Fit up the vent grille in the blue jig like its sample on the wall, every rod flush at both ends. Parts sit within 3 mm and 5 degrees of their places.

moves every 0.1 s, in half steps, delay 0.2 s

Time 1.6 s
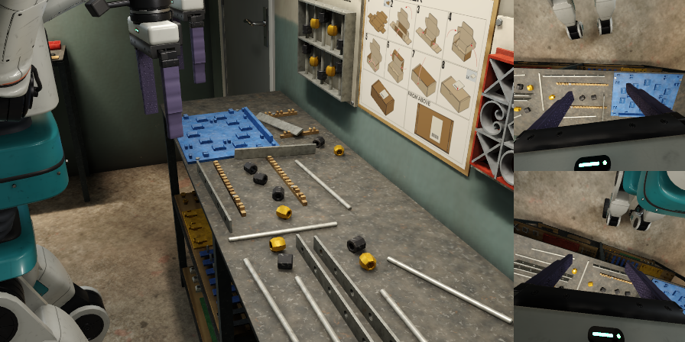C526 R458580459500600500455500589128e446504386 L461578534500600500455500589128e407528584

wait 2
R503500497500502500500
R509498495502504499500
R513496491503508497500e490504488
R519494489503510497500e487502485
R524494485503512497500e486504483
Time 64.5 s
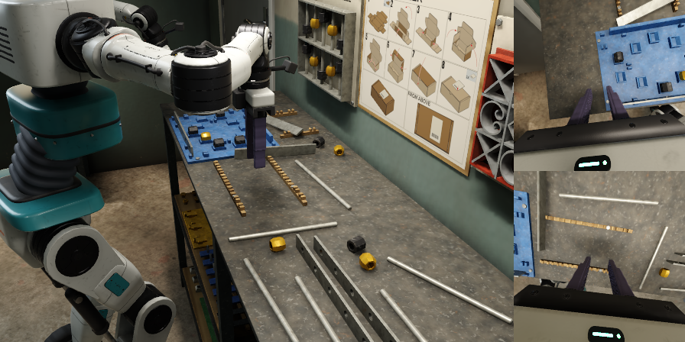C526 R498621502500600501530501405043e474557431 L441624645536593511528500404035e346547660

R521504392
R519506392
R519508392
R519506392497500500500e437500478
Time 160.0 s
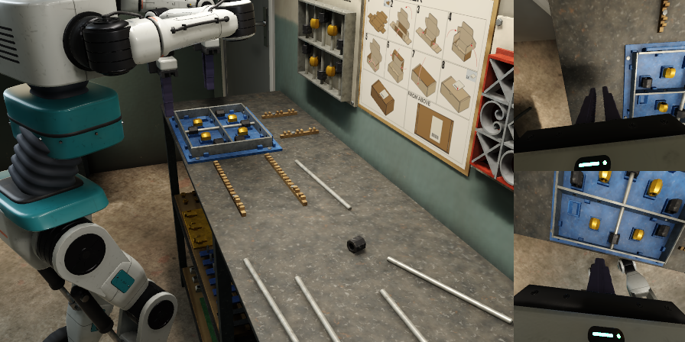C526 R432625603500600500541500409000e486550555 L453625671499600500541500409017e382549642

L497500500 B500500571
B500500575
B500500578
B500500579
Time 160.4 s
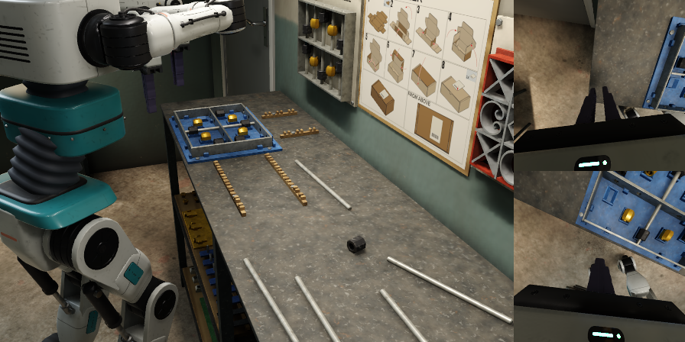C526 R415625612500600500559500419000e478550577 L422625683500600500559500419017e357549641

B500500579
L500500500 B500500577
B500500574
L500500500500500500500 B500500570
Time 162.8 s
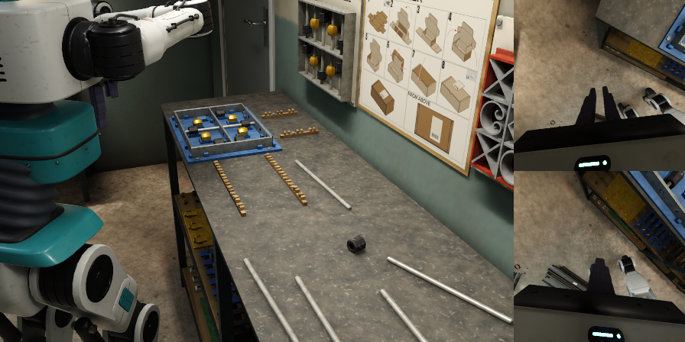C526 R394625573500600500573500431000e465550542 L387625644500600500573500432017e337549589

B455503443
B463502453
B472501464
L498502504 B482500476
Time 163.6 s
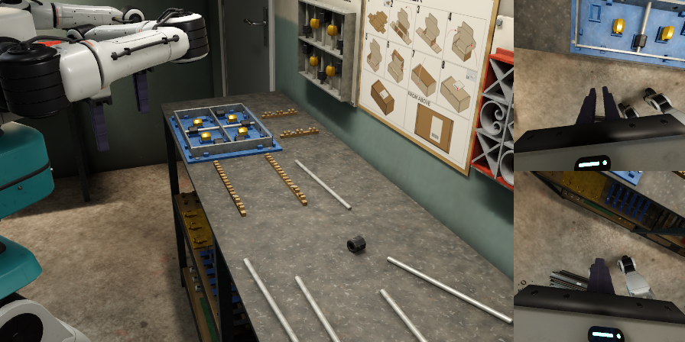C526 R403625539500600501553500415000e465550498 L414624610500600500554500416017e350549572

hold
hold
hold
R517500483500508500522 L483500511
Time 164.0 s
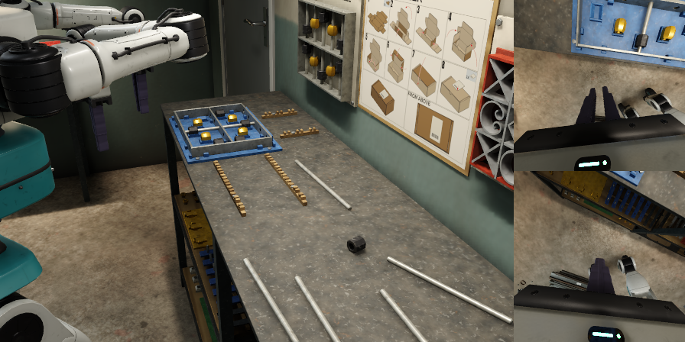C526 R403625540500600500554500416000e465550498 L414625610500600500554500416017e350549572

R538498465500516500500 L466500521
R560498447500524500500 L451500532
R572498433500530500500 L443500538
R578498428500534500500 L449498533
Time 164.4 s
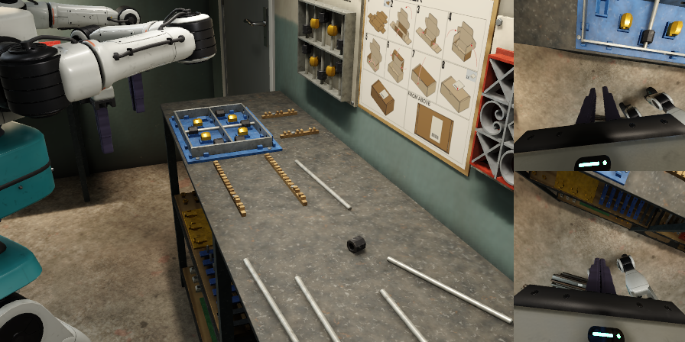C526 R410625533500600501544500410022e472550491 L407625615500600500554500416017e344548574

R578496425498534501500 L464498523
R579498423497534500500 L481500511
R580498421497534500500
R579498423499534498500
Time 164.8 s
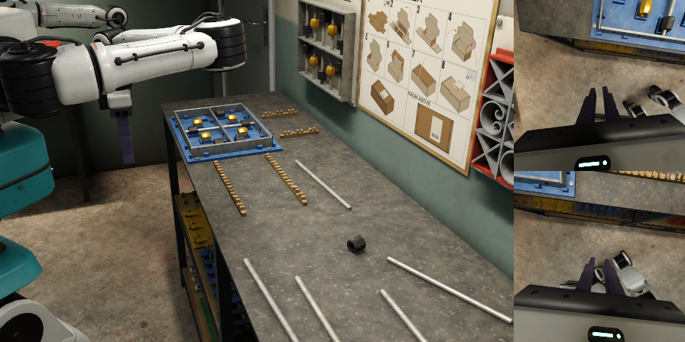C526 R427624517500600501520501402022e487549471 L399625620500600500554500416017e338548576

R579500423499534498500e532496381
R577500421497536500500e521498374
R576500420497536500500e511504367
R573502419499536498500e498510365
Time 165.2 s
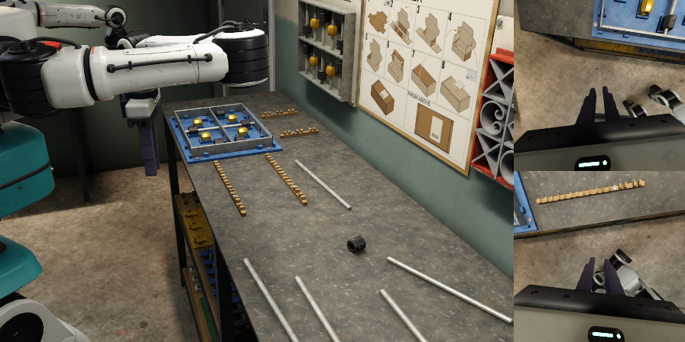C526 R444624500500600501493501400022e494549443 L399625620500600500554500416017e338548576

R572502418499536498500e484510364
R571504416497536500500
R571504416499534498500
R569504415499536498500
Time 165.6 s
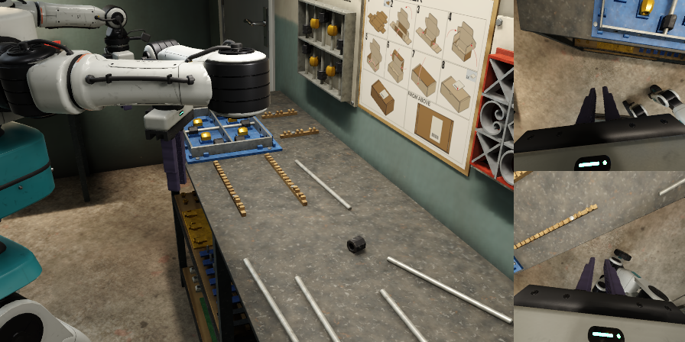C526 R460624482500600500466500406022e491552413 L399625620500600500554500416017e338548576

R568504413500538500500
R565508410500538500500
R561510408497536500500e426512413
R558510408497538500500e425514424
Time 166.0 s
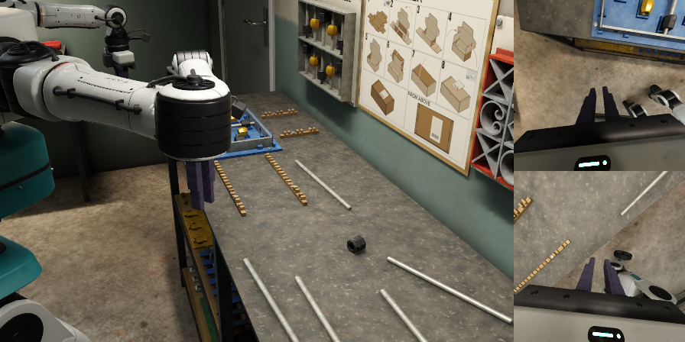C526 R475626463500600501442501419022e476555387 L399625620500600500554500416017e338548576

R557510407499538498500e424510436
R556510405499538498500e428506446
R554512406499538498500e435504458
R554512409499536498500e443506467
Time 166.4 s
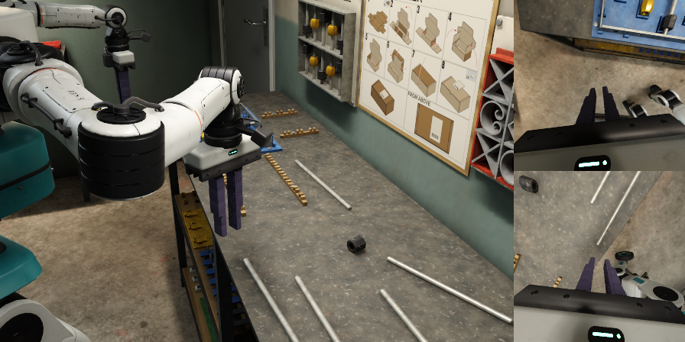C526 R487628442500600501421500439022e460557372 L399625620500600500554500416017e338548576

R551510415499534498500
R539508432499528498500
R528506453497520500500
R513502476
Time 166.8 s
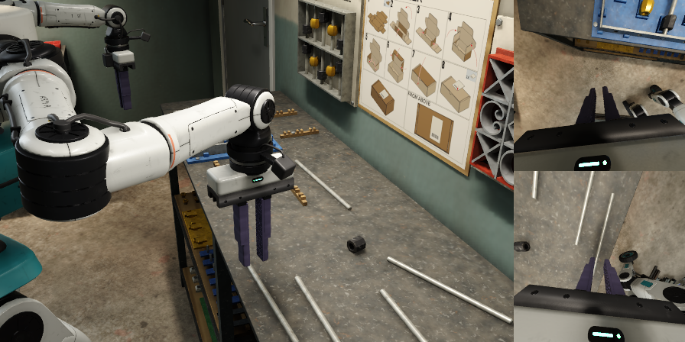C526 R498630424500600501408500460022e449557367 L399625620500600500554500416017e338548576

R503500492500504500500
hold
hold
hold
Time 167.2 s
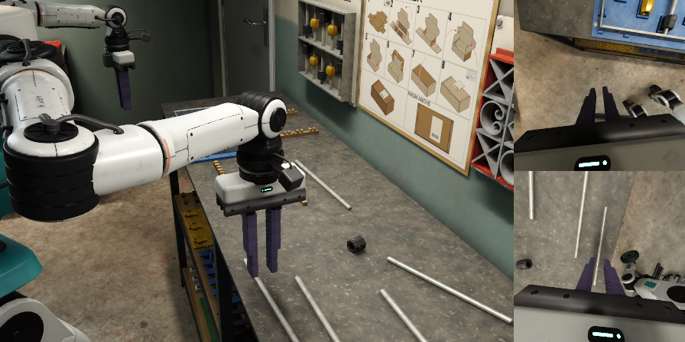C526 R500630421500600500406500465022e448557366 L399625620500600500554500416017e338548576

hold
R501500502
R501500504
hold
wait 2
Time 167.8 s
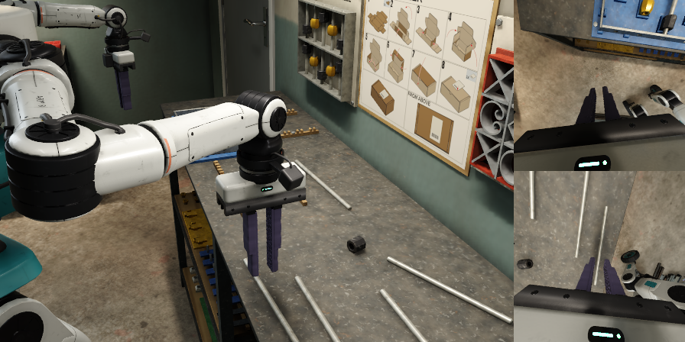C526 R500630422500600500406500465022e449557366 L399625620500600500554500416017e338548576

R500516500
R500534500499500498500e505504503
R503542500e504508502
R501542502e504506502
R500534500e505502503
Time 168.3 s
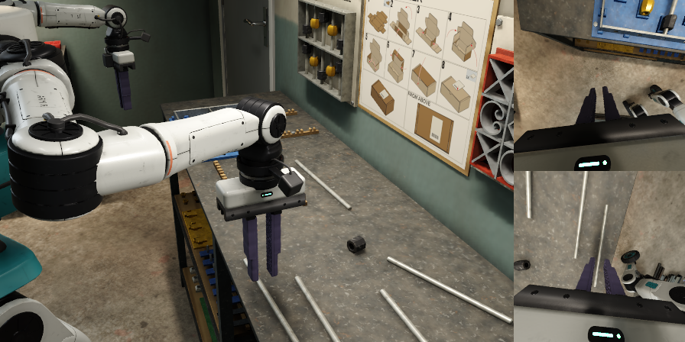C526 R500635421500600500406500465022e450558367 L399625620500600500554500416017e338548576

R499526498
R500514500
hold
hold
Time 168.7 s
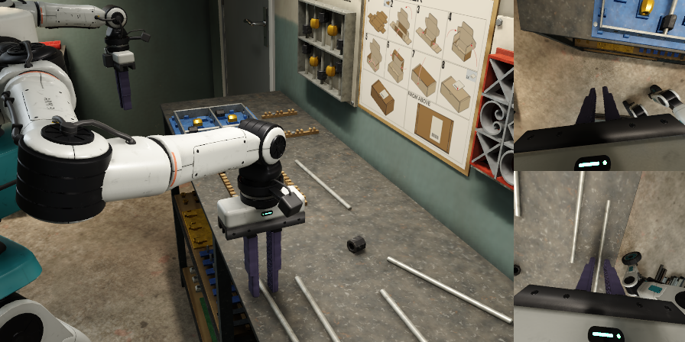C526 R500642421500600500406500465022e451558367 L399625620500600500554500416017e338548576

R500502500500500500478
hold
hold
hold
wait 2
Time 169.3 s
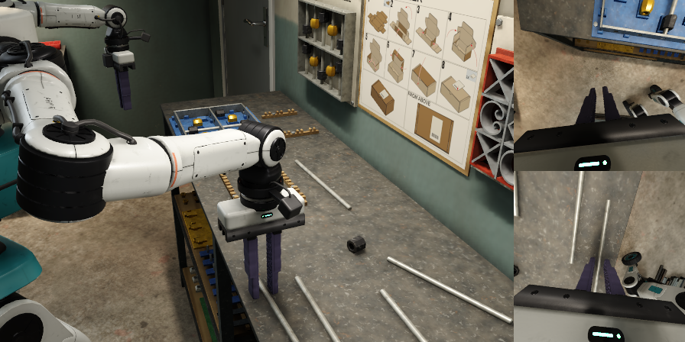C526 R500642421500600500406500465011e451558367 L399625620500600500554500416017e338548576

hold
hold
R503478500
R501450504
R489428518501494502500e495500497
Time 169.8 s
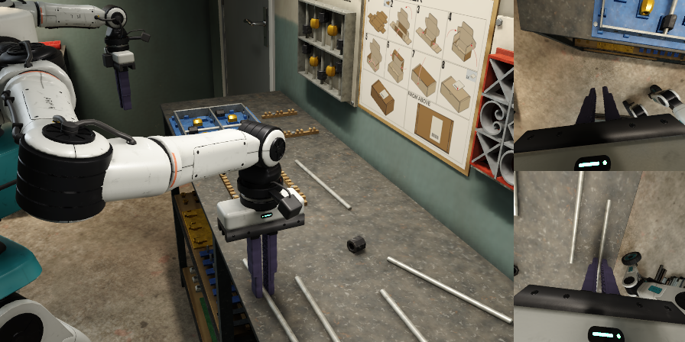C526 R500640422500600500406500465009e450558367 L399625620500600500554500416017e338548576

R476424536501488502500e504502502
R462448564500480500500e527496514
R451478584498474501500e546494524
R443492593498470501500e558500534
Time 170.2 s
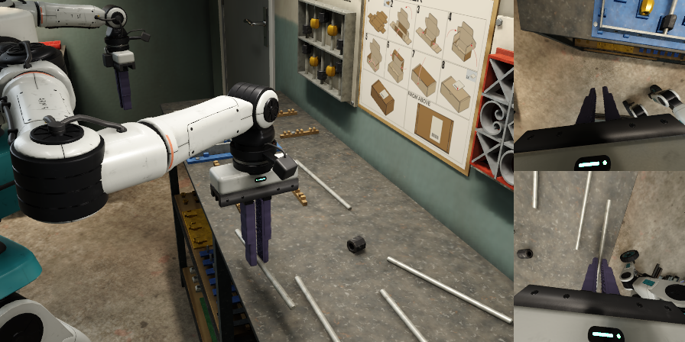C526 R495626430501600500410501457009e452557368 L399625620500600500554500416017e338549576

R444494595500470500500
R444498595501470502500
R443496596501470502500
R443494596501470502500
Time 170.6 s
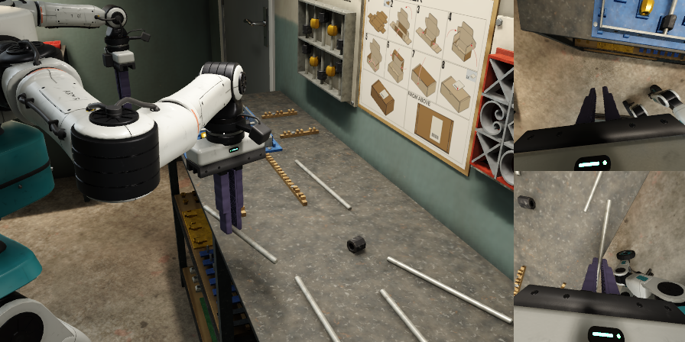C526 R483625450500600499422500438009e467556377 L399625620500600500554500416017e338548576

R444496595501470502500
R444496595501470502500
R443496593503470500500
R443498593503470500500
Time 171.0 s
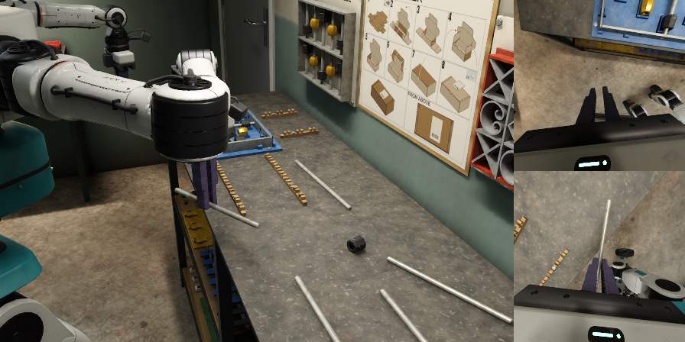C526 R471624471500600499438499422009e484553398 L399625620500600500554500416017e338548576

R443498596500470500500e545486630
R443498596500470500500e533484635
R444498595500470500500e518486632
R443500593501470502500
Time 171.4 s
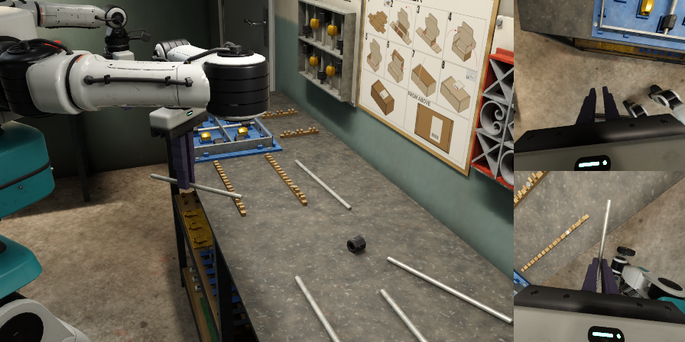C526 R458624492500600499457500409009e494550426 L399625620500600500554500416017e338548576

R443502596503470500500
R443502596503470500500
R443502593501470502500
R443502593501470502500
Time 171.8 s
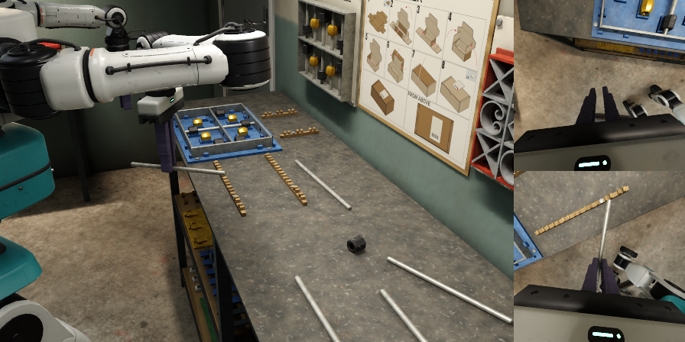C526 R446624512500600499479500402009e492550455 L399625620500600500554500416017e338548576

R444504595502470499500
R444504595502470499500e448500599
R444504595503470500500e442500592
R445504596503468500500e440502580
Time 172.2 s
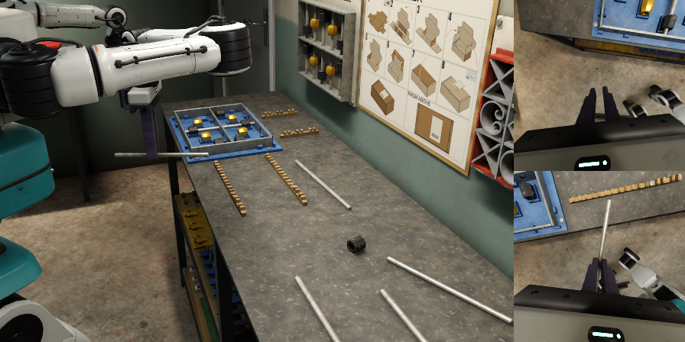C526 R433625533500600499502499400009e483550478 L399625620500600500554500416017e338548576

R447510592503470500500
R454522584503474500500
R464542565503480500500
R480552535503488500500
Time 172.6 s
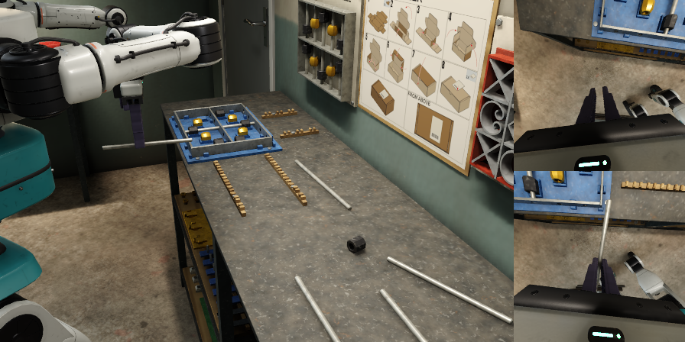C526 R421628553500600499524499403009e468552495 L399625620500600500554500416017e338548576

R496548511
R504528502
hold
hold
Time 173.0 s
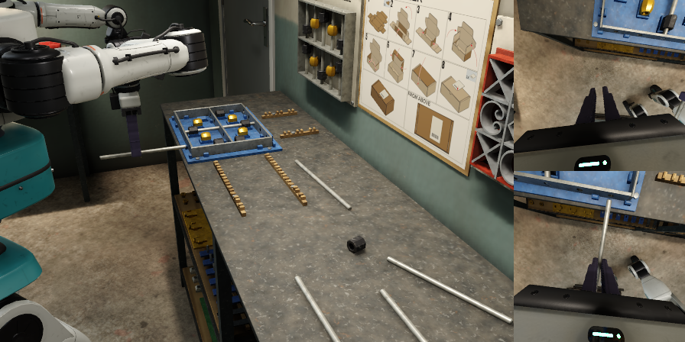C526 R418637557500600500529500404009e464558499 L399625620500600500554500416017e338548576

R502500499
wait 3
R500498497
hold
hold
